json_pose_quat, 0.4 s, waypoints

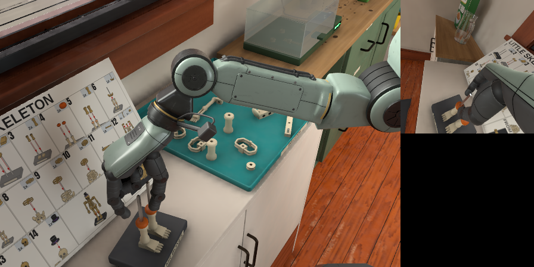R 502 350 133, -11 10 -99, 66 75 0, 18, tips 20 30 149, 20 82 150, 8 53 78, -13 50 70. Camera 165 718 694, 38 -68 -63, -87 -49 0
{"arm": {"position": [0.502, 0.350, 0.133], "rotation": [0.070, -0.354, -0.932, -0.026], "gripper": 0.018, "thumb": [0.020, 0.030, 0.149], "index": [0.020, 0.082, 0.150], "middle": [0.008, 0.053, 0.078], "ring": [-0.013, 0.050, 0.070]}}

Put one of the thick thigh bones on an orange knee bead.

{"arm": {"position": [0.503, 0.350, 0.153], "rotation": [0.071, -0.353, -0.933, -0.025], "middle": [0.008, 0.052, 0.088], "ring": [-0.013, 0.048, 0.080]}}
